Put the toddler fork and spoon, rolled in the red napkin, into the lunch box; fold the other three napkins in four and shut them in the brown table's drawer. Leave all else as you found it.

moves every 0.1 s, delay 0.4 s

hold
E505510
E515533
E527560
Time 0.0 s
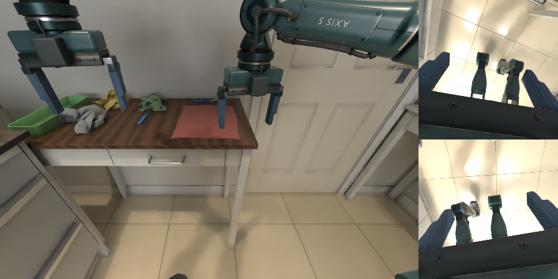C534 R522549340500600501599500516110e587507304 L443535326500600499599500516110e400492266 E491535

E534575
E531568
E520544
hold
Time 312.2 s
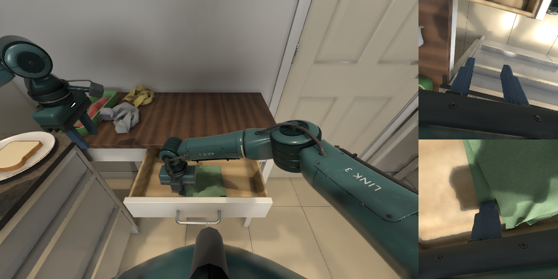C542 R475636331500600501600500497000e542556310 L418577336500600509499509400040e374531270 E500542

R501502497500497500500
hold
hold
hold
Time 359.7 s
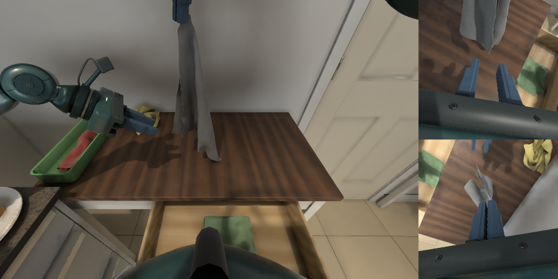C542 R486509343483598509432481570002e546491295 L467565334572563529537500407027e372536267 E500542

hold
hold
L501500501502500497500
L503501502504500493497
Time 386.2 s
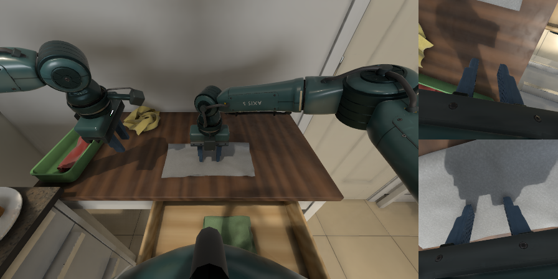C542 R500605343500600500600500502045e566532312 L443576331499598521500521402029e381516277 E500542

R501502501
R500504500
R500505500
hold
hold
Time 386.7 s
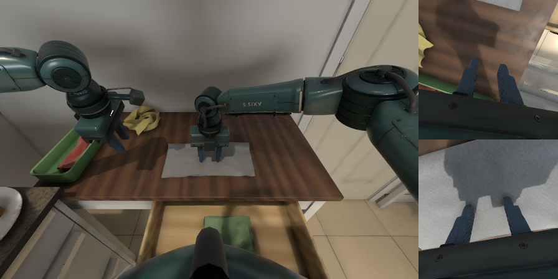C542 R500605343500600500600500501045e566532312 L443576331500598521500521402029e381516277 E500542

hold
R500504500
hold
hold
R500504500500500500497
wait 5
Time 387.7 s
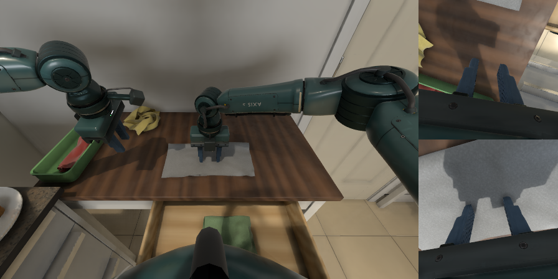C542 R500605344500600501600500501044e566532312 L443576331499598521500521402029e381516277 E500542

hold
R500505500
hold
R500504500
hold
hold
hold
hold
R500505500
hold
R500504500
hold
hold
hold
hold
R500505500
hold
R500504500
hold
hold
hold
R500505500
hold
R500504500
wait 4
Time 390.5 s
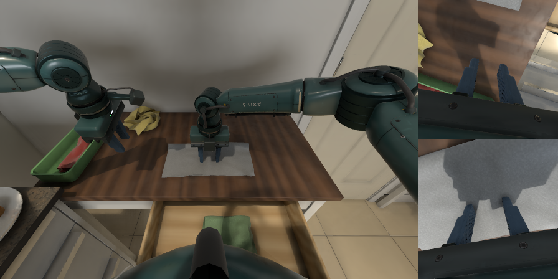C542 R500605344500600501600500501042e566532312 L443576331499598521500521402029e381516277 E500542

R500505500
hold
R500504500
hold
hold
hold
R500505500
hold
R500504500
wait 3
R500505500
hold
R500504500
hold
R500504500499500500495
hold
R500505499500500500500
hold
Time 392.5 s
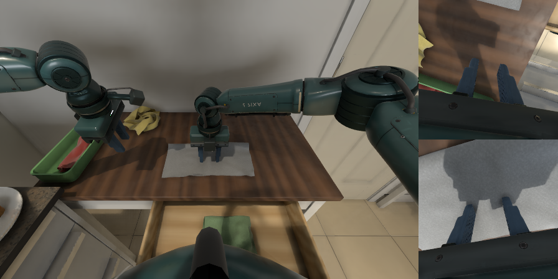C542 R500605344500600501600500501042e566532312 L443576331499598521500521402029e381516277 E500542

R501504500500500500496
hold
R500505500499500500497
hold
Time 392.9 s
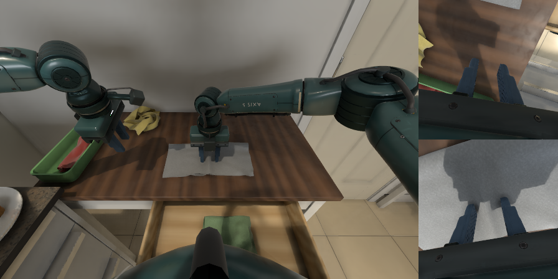C542 R500605344500600501600500501037e566532312 L443576331499598521500521402029e381516277 E500542

R500504499500500500497
hold
hold
hold
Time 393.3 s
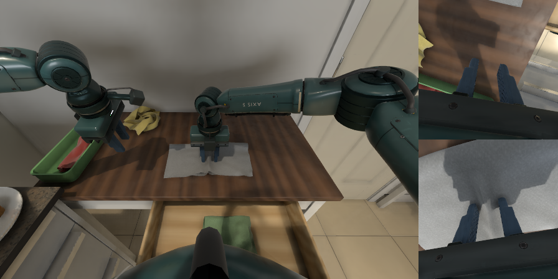C542 R500605344500600500600500501031e566532312 L443576331499598521500521402029e381516277 E500542

R500505499499500500496
hold
hold
R500504500
R500504499500500500495
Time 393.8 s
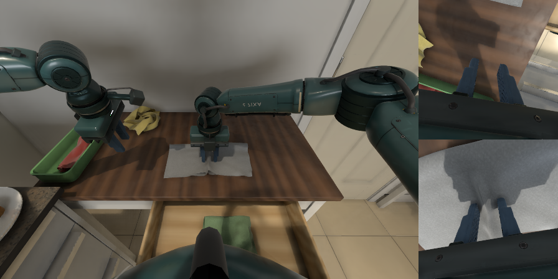C542 R500605344500600501600500501029e566532312 L443576331499598521500521402029e381516277 E500542

hold
hold
hold
R501505499499500500496
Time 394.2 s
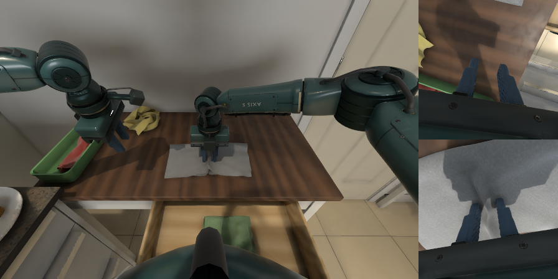C542 R500605344500600500600500501021e566532312 L443576331499598521500521402029e381516277 E500542

hold
hold
R500504500500500500497
hold
hold
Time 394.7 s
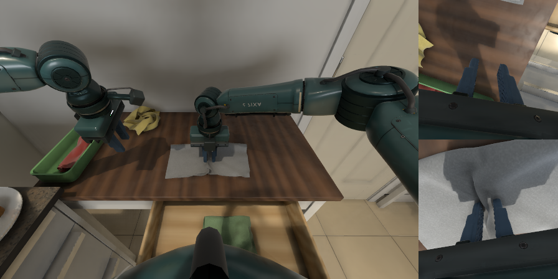C542 R500605344500600501600500501017e566532312 L443576331500598521500521402029e381516277 E500542

hold
hold
R500504499499500500497
R500504499499500500508
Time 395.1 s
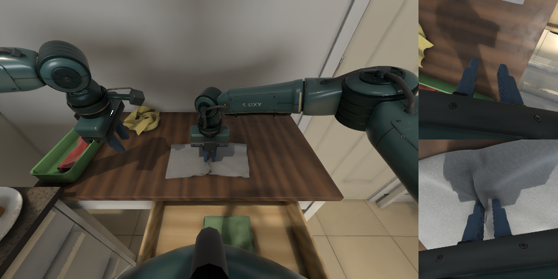C542 R500605344499600501600501501014e566532312 L443576331499598521500521402029e381516277 E500542

R500504499500500500497
hold
R500505499
R500505499499500500506
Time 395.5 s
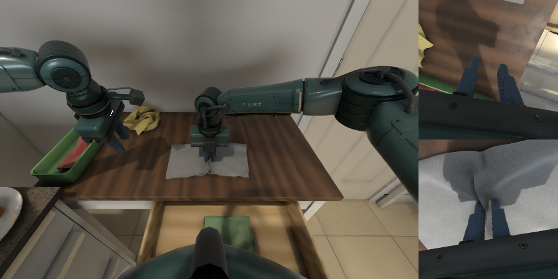C542 R500605344499600501600501501011e566532312 L443576331499598521500521402029e381516277 E500542

hold
R500504499
hold
hold
